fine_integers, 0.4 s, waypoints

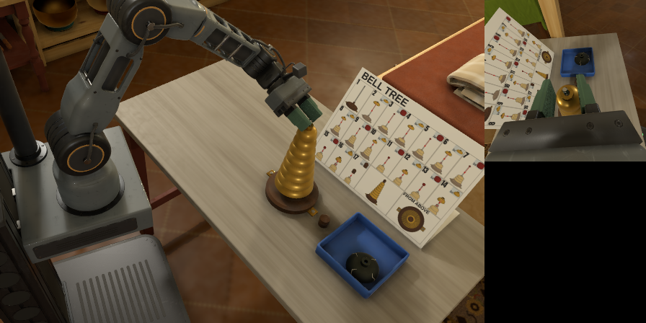R 575 -106 1022, 38 -82 -43, -91 -42 1, 36. Base. Camera 54 -736 1734, 33 58 -74, 91 -41 8
57482,-10619,102166,19034,-12051,12036,3581,0,0,0

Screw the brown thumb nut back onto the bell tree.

57266,-11554,105794,19198,-12148,11899,3881,3,0,2
